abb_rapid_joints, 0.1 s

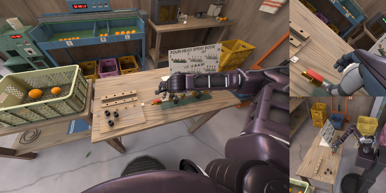R joints 96 58 -110 129 45 -69 83, 461 -171 140, 0 -1 -100, 100 -1 0, 38, tips 12 14 105, 20 65 106, 5 65 105, -8 33 55, -18 33 50. Torso joints 668. Base. Head -9 52. Camera 125 -15 574, 61 -10 -79, -16 -99 0
MoveAbsJ [96.2,58.3,-109.7,129.3,45.2,-69.0,83.3], vmax, fine, tool0;
g_MoveTo 38.2;
Set_thumb [12.5,14.0,104.6];
Set_index [20.2,65.0,105.6];
Set_middle [5.0,64.6,105.3];
Set_ring [-8.2,33.5,54.9];
Set_little [-18.2,32.7,49.6];
Set_torso [667.6];
Set_base [0.0,0.0,0.0];
Set_head [-9.2,52.1];

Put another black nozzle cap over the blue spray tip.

MoveAbsJ [95.6,55.3,-110.6,130.0,44.3,-64.5,79.0], vmax, fine, tool0;
g_MoveTo 38.5;
Set_thumb [12.5,13.7,104.8];
Set_index [20.2,64.9,105.6];
Set_middle [5.8,64.5,104.8];
Set_ring [-8.2,33.5,55.9];
Set_little [-18.2,32.7,49.5];
Set_torso [666.4];
Set_base [0.0,-0.1,0.0];
